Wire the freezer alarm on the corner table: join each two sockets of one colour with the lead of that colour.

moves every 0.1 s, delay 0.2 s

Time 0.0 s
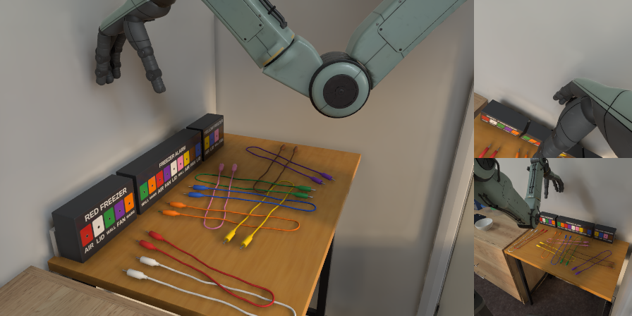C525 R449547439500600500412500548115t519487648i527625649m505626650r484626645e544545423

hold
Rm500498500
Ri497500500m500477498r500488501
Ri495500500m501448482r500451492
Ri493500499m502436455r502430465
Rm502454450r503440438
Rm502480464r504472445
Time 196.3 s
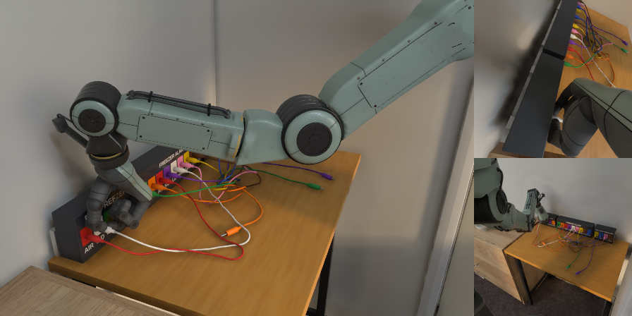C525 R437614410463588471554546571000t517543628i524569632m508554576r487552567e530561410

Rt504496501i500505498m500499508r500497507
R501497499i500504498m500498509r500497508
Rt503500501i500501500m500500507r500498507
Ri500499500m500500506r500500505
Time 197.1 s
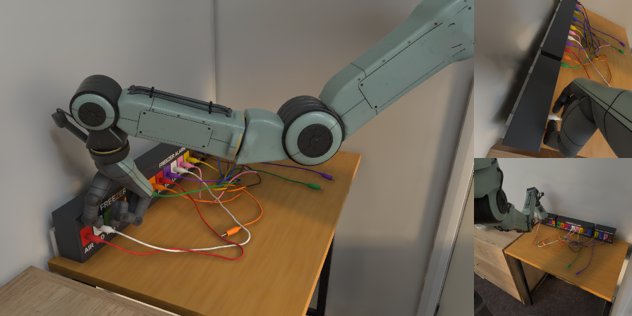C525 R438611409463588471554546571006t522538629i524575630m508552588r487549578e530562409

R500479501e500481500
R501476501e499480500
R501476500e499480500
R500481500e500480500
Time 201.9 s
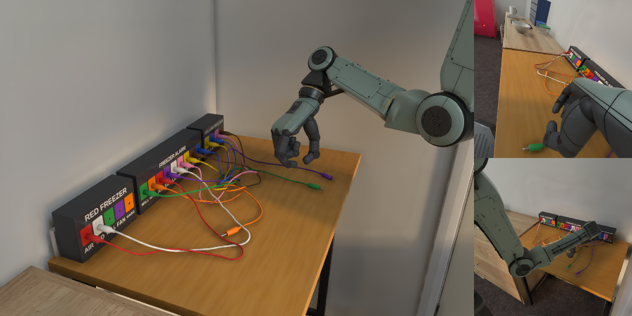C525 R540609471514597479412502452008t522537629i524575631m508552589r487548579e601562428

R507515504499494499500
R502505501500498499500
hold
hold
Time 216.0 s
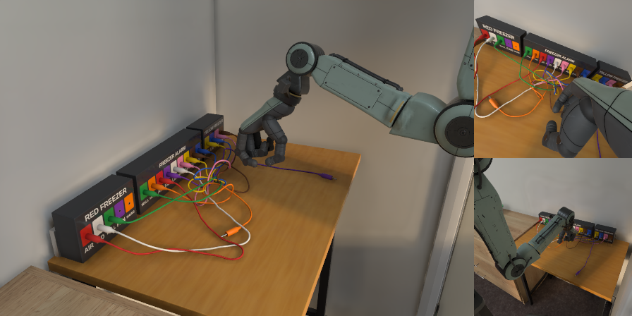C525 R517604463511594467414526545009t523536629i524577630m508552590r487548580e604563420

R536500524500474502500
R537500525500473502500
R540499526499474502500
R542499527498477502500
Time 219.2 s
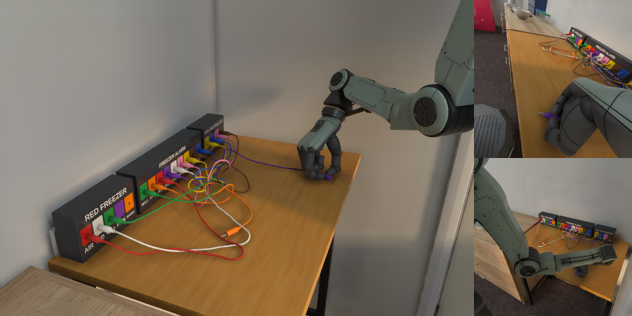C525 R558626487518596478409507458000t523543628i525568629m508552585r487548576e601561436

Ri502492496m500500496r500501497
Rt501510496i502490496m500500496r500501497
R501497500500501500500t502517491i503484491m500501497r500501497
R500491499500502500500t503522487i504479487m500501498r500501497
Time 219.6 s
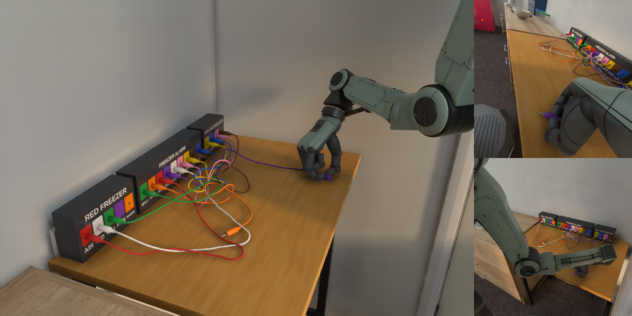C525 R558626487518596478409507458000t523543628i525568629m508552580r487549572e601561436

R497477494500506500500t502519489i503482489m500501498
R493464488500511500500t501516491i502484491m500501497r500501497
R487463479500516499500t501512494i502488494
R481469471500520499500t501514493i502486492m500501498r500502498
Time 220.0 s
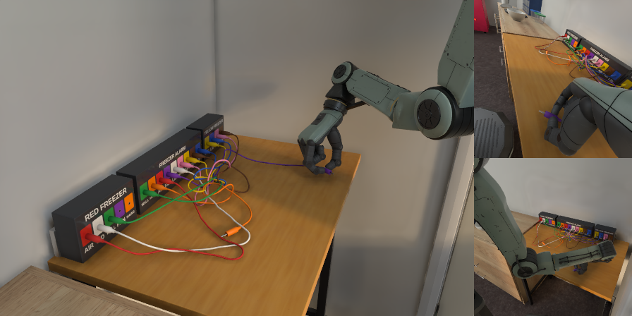C525 R558618486516596477407507465000t523544628i525567630m508553577r487550568e602562434

R477479466499521500500t502517491i503484490m500501500r500501500
R474488463499520500500t502519489i501482488
R471495462498520499500t504521487i500480486
R470499462497520498500t505523486i504478485
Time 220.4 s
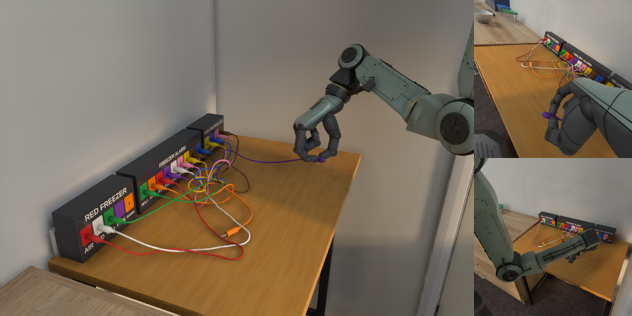C525 R549606473510596473401509493000t522544628i527567630m508554575r486552566e607563420

R470500465497519496500
R470500468497517496500
R471500470498516496500
R473500473500516497500
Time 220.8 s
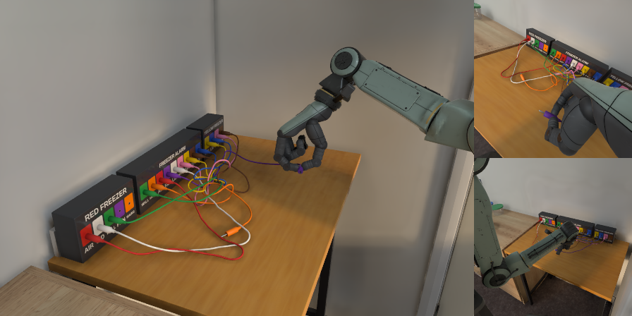C525 R535605456507594467403515521000t522544628i525567630m508555575r486552567e615563408

R473500475501515498500
R473500476502515499500
R472500477503515499500
R471500477504514500500
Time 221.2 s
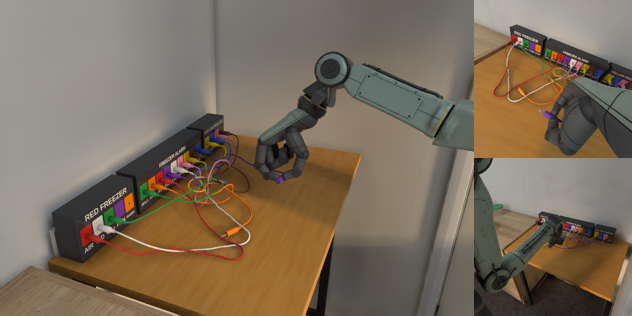C525 R523605445505594466412520543000t522544628i525567630m508555575r486552567e620562409

R469499477504515503500
R467499477503516505500
R464500477502517505500
R460500477502518506500
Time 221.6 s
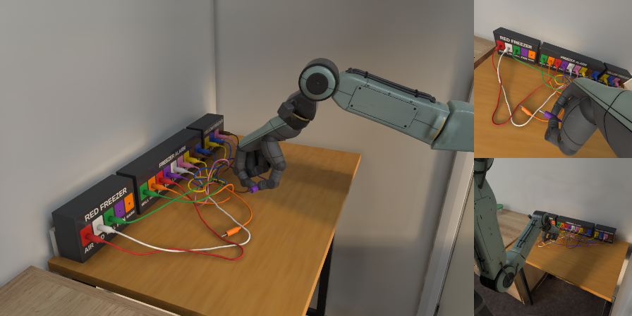C525 R509605435496596471424516563000t522544628i525567630m508555575r486552567e620562414

R459500479501515504500
R460499481499511502500
R462499484499506501500
R465500487
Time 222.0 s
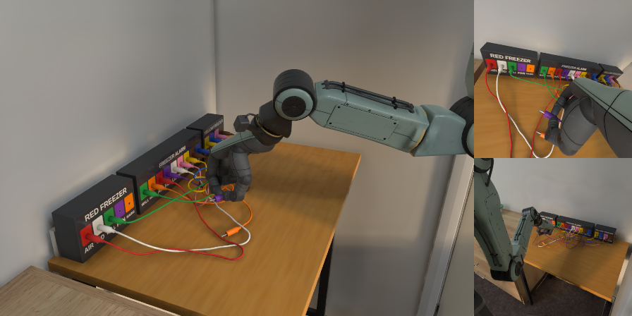C525 R491606425484596476441510580000t522544628i525567630m508555575r486552567e609563417

R469500489
R472499489
R476499491
R478499492
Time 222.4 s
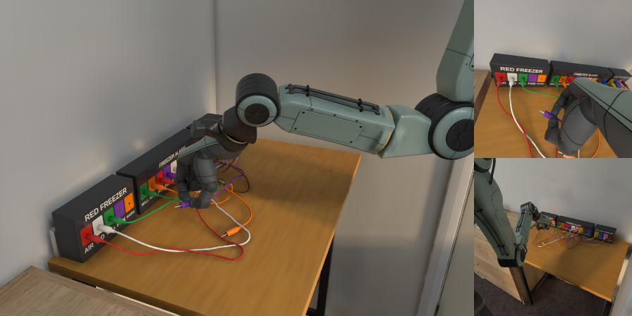C525 R476606419483596476443511582000t522544628i525567630m508555575r486552567e593562416

R482499493t504522488
R487500495t504518491i504482488m500500499
R492500498t503514493i503485490m500500498r500501498
Rt502509496i502489493r500501499
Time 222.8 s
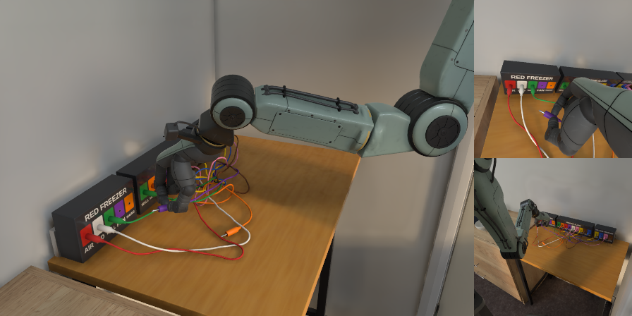C525 R467605416483596476443511582000t522544628i525567630m508555575r486552567e583560415

R500499500m499500500
Rm500500501r500500501
hold
hold
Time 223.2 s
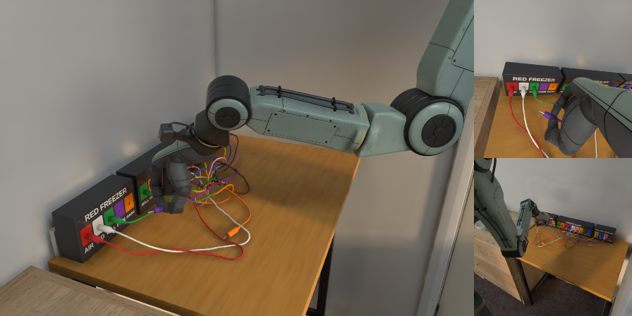C525 R466605415483596476443511582000t522544628i525567631m508555574r487553566e581560415

R497500502498505497500
R493500504495511495500t502507497i502491494m500500501
R488501505493518493500i502492495r500499501
R486502506491523492500t502505498i502493495
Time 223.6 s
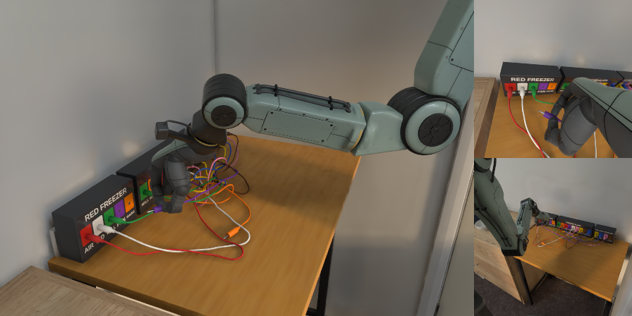C525 R465605416484595474448514584000t522544628i525567631m508555575r486553567e579559414

R488501506491525494500t501506498
R491501505492526496500t501507498i501492495
R493500503493527497500t501508497i501491494
R494500503494528498500i502490494
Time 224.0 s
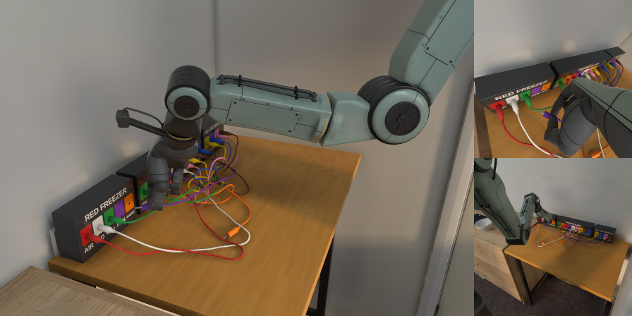C525 R459606418483593467482530594000t523544628i525567630m508555575r487552567e566554414

R495501502494528499500t502509496
R495502502493527500500i502489493
R494502502493526501500
R493504503493524501500
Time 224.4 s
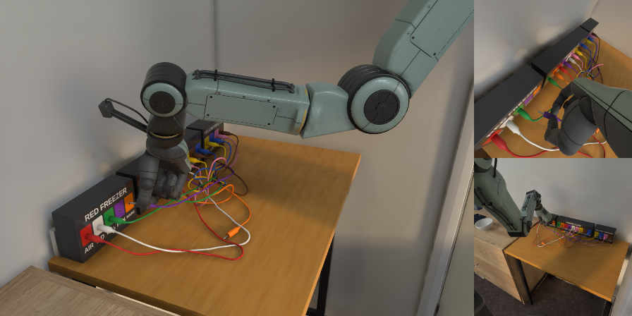C525 R456607419470590467523540589000t522544628i526567630m508555575r487552568e557549414

R490510504496514501500
R488516505499504500500
R492514504
R496508502t501510495i502490495
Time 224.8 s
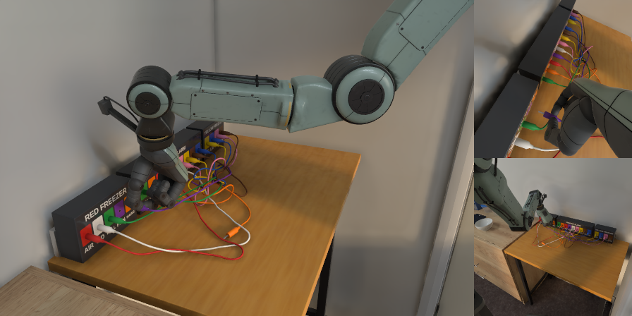C525 R452610421461587470546547576000t522544628i525567630m508555575r487552568e550545415

Rt501508496i501492496
Rt501505498i501495498
Rt501504499
Ri501495498
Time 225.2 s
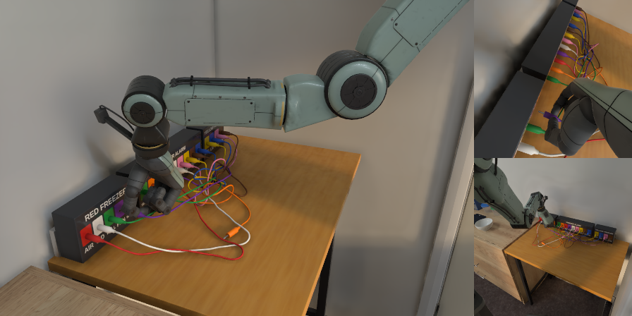C525 R450613422461587470546547576000t522544628i525567631m508555575r487552568e548543415

R499501500t501504498
R497502500500499501500
R495502500500498502500
R495501501
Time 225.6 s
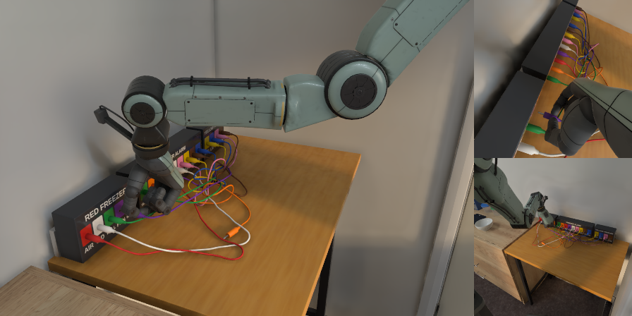C525 R450614422461587470546547576000t522543629i525568631m508555575r487552568e548543415

R495500502
R495500502
R496500502
R497499502t501506498i501494497
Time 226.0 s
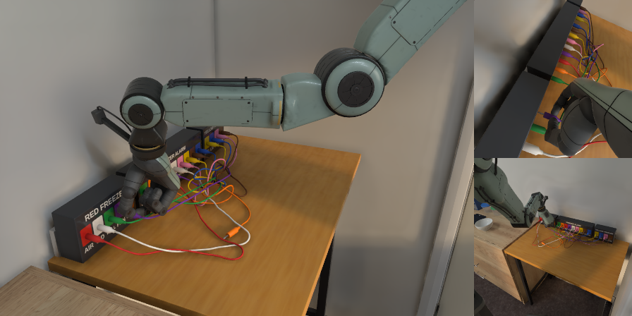C525 R448614422460586469544547577000t522543629i525567631m508555575r487552568e546542415

R496499502t502507497
Rt502508497i501492496
Rt503509496i502491495
R498500500t503510496i502490495
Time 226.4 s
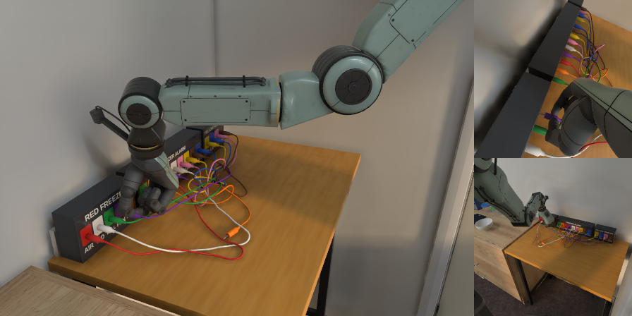C525 R447614423460586469544547577000t521544628i525568631m508555575r487552568e545542416

Rt503511495i502489494
hold
hold
hold
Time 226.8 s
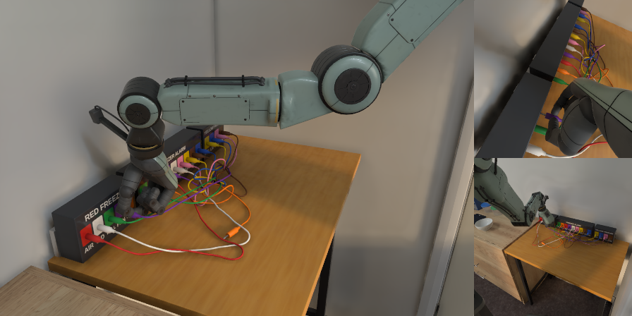C525 R447614423460586469544547577000t521544628i524568631m508555575r487552568e545541416

hold
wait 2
R501500499
R503500498
R504500498500504498500t502509496i502491495
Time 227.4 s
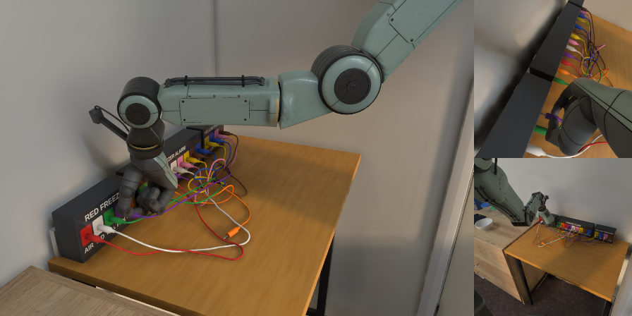C525 R447614423460586469544547577000t521544628i524567631m508555575r487552568e545541416

R504499498500507498500t501506498i501494497
R502499499500505499500t501505498
hold
hold
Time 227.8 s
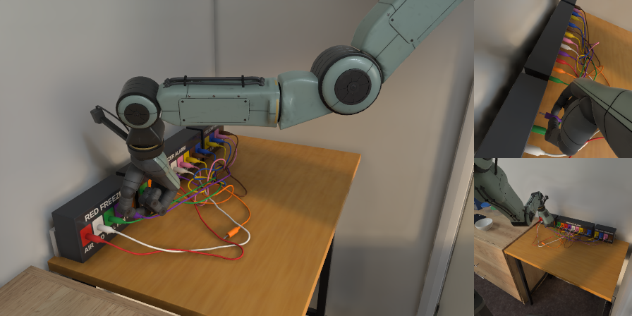C525 R448614422459587472549547574000t521544629i524568631m508555575r487552568e545541415

R499501502502499503500
R497501502503498506500
R498501501502498505500
R500500500501499502500
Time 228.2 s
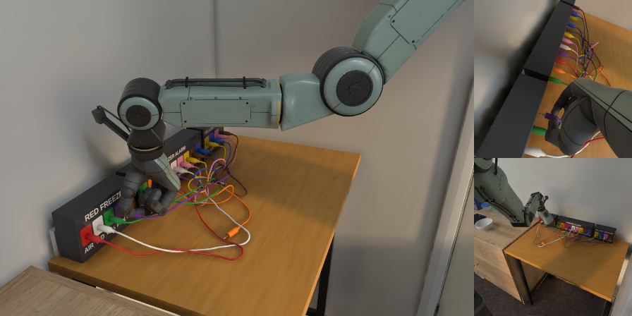C525 R448614422457586473548546575000t521544629i524568631m508555575r487552568e546542415

R500500500
hold
hold
hold
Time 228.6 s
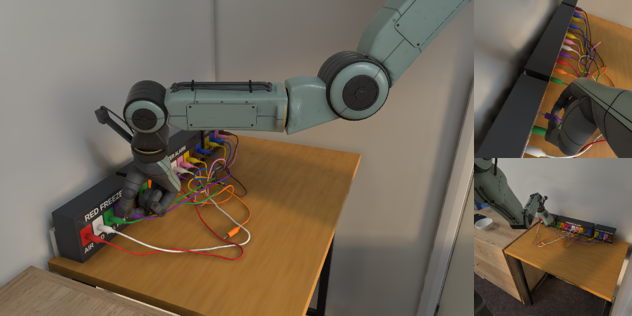C525 R447614423455585474545547576000t521544629i524568631m508555575r487552568e548544415

R501500501
R500500502
R498500502
R497500502
R497500501
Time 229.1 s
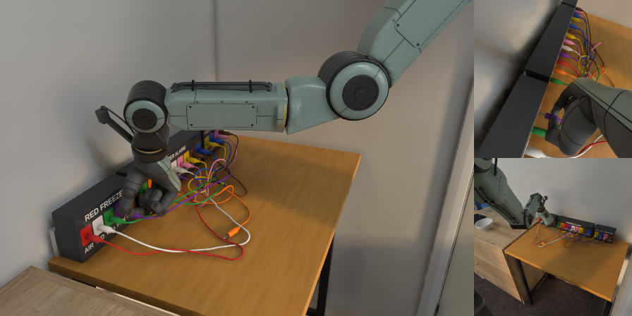C525 R447614423455585474545547576000t521544629i524568631m508555575r487552568e548544415

R497499501
R498499501
hold
hold
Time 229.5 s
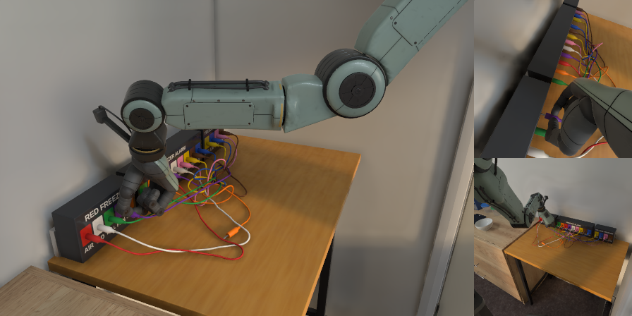C525 R446614424455585474545547576000t521544629i524568631m508555575r487552568e547543415

R499500500t502509496i502491495m500499501r500500501
Rt503514493i503486492m500499502
R498500501t504519489i504481488m500499501
R496500502t504521487i504479486
R495499502t504524485i503477484m500500499r500500499
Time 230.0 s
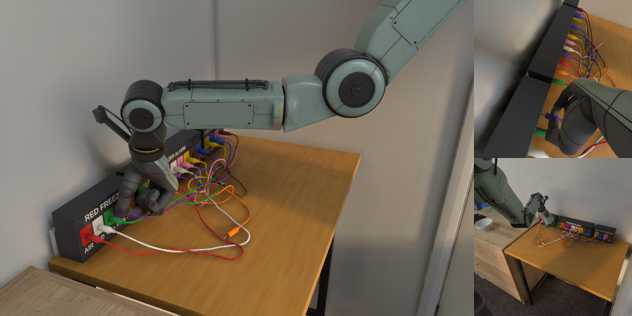C525 R446614424455585474545547576000t521544629i525568631m508554576r487552568e547543415

R494499503t505525484i505476483
R493499504
R491499504t505524485
R489499505
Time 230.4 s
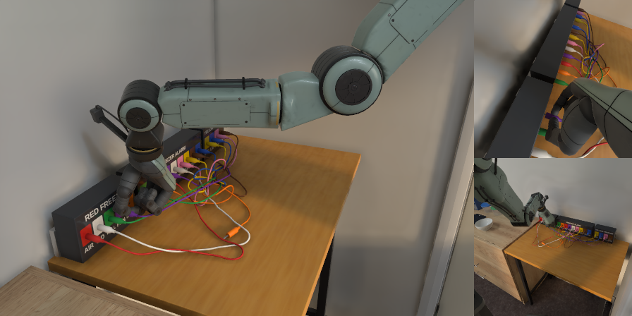C525 R444614424455586474545547576000t521545629i525567631m508554576r487552568e545541415

R489499505
hold
hold
R494499502
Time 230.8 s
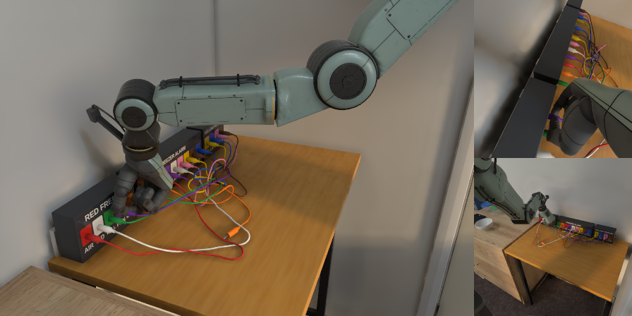C525 R443614425456586474545547576000t519545628i524568631m508554576r487552567e542539415

R497499501t506517490i504483488m500500503r500499503
R499499501t504504497i501496496m500498508r500499506
R500499500t503495500i499505499m500499508r500496509
R500498500t503494500i499507499m500500506r500497508
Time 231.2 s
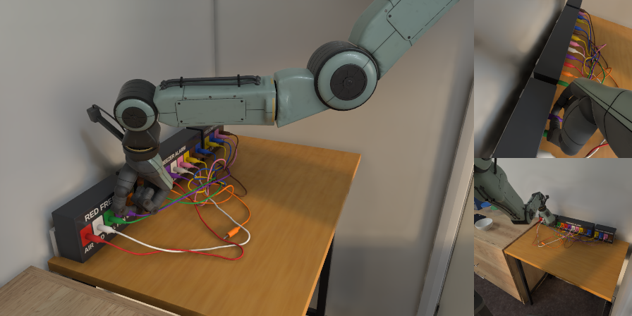C525 R443614425455585474545547576000t519545628i524567631m508553577r487551568e543540415

R501496500t503497501i500503500m500500503r500499508
R506488498501498499500t501497501i500503501m500500503
R512479496503495498500t500497500i500502500r500501502
R521481497505488497500m500500504
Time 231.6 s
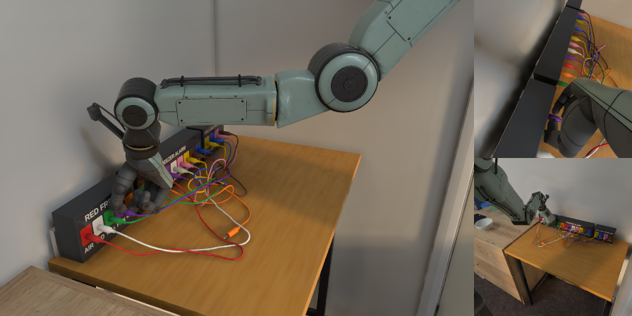C525 R443613425455585474545547576004t522540628i524573630m508552585r487548578e544540415

R530490499507482497500r500500499
R537497502508477497500
R540500502509474498500
R541502502509473499500
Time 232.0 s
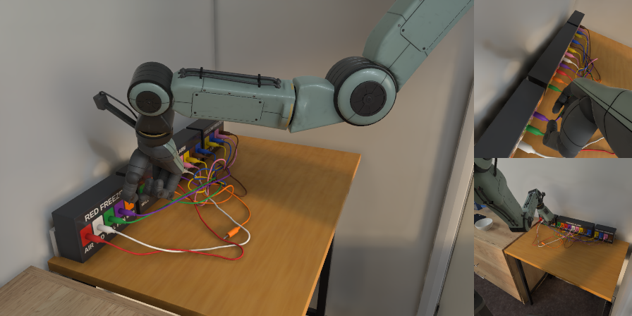C525 R452606424462589474533539586007t522537628i524575630m508552589r487549580e553547414

R542503503509473499500
R542503503509473500500
R542503503509473502500
R542503502509473503500
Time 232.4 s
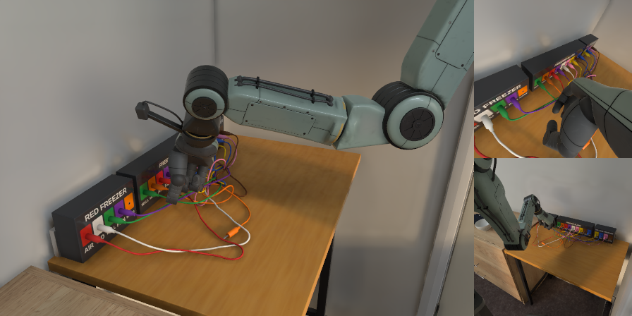C525 R471606425475593474496526596007t522537628i524575630m508552590r487548580e575558415

R540504502508474504500
R537509502508476504500
R532515502507480505500
R523521501505486505500
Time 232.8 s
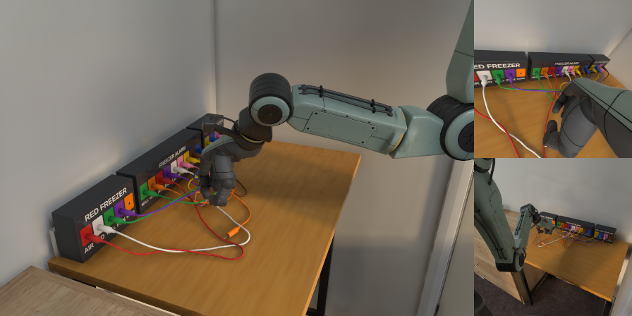C525 R489607426481596478457512589007t522537628i524575630m508552590r487548580e602563417

R514521500504492504500
R506513500502496502500
R502505500
R500501500500500500500
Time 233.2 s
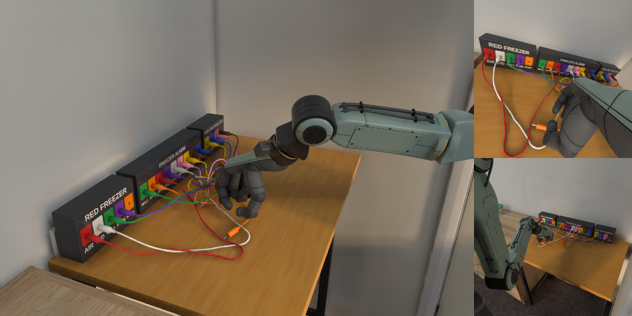C525 R499615427479596482437501578007t522537628i524575630m508552590r487548580e620562417

hold
R500501499
R498510496
R496518493500499500500
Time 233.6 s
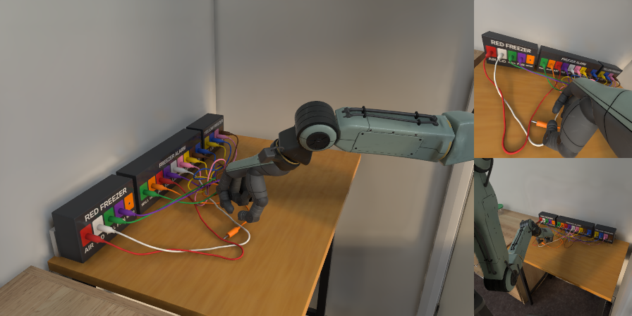C525 R500616427479596482436500577007t522537628i524575630m508552590r487548580e621562417

R497518494
R499514498
R500510500
R500507501t500501500i500499500
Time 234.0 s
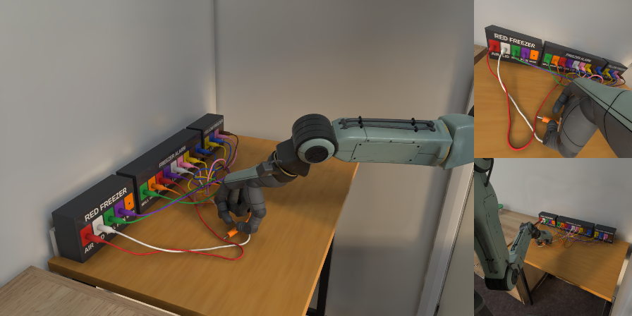C525 R499622425479596482435500576007t522537628i524575630m508552590r487548580e619563418

R500503500t500505500i500496500
R500502500
Rt500503501i500496501
Rt500502501i501496501
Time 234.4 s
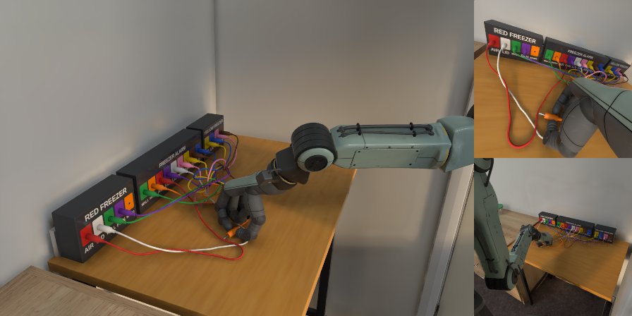C525 R499626425479596482435500576005t522539628i524574630m508552590r487548580e619563418

R500502500i501495500
R500503500t500499500i500499500
Rt500502499i500496498m500500499r500500499
Rt501507497i501493496m500500496r500500496
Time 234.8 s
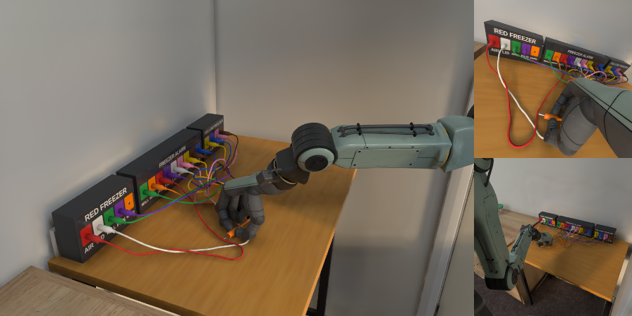C525 R499625425479596482436500576000t523542628i525569631m508552590r487548580e619563418

Rt501510496i502490495
Rm500500496r500500496
Rm500500496r500500497
Rm500500496r500500497
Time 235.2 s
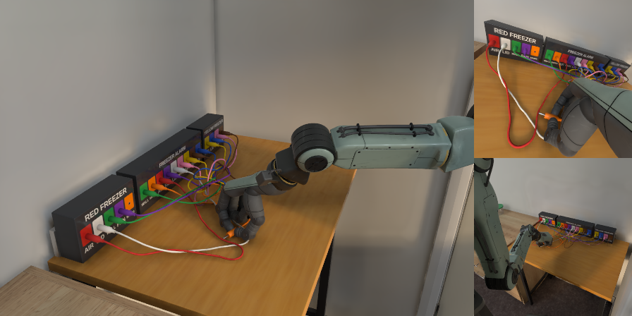C525 R499626425479596482435500576000t523542628i525567630m508552587r487548577e619563418

Rm500500496r500500497
R500498500m500500496r500501497
R500493501
R500484502500504499500i501492497m500500496r500501497
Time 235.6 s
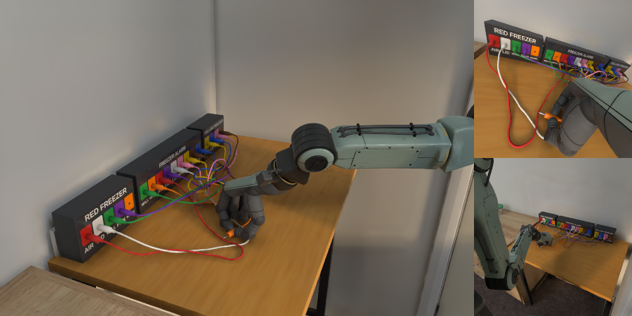C525 R499626425479596482435500576000t523543628i525567630m508552582r487549573e619563418

R498478503499508498500t500505498i500495498m500501497r500501497
R488474502498515496500
R478474500498522495500i501494497m500502499r500501498
R472476498498525496500t500507497i501493497r500502499
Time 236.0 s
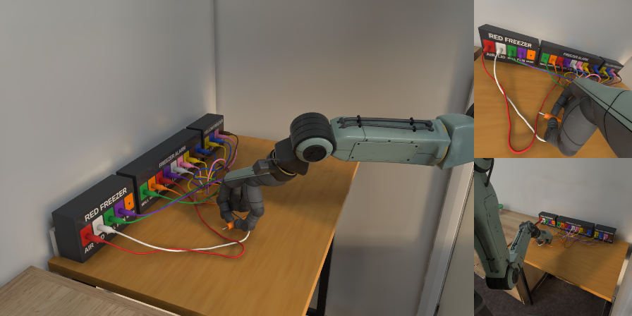C525 R498620425479596482440502580000t523543628i525567631m508552577r487550569e618563418

R471480498497527496500t501508496i502492496
R470485499496527496500t501509496
R468490500496527497500t501510496i502491495
R466493501497527497500
